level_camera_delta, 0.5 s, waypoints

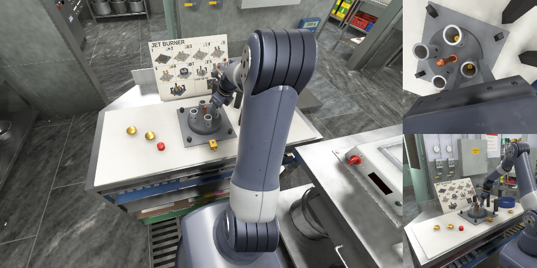R 69 546 576, -21 96 18, 64 0 77, 44. Base. Head -14 52. Camera 647, 0 79 61, 100 0 0

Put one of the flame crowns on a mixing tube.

R503480498500500500499
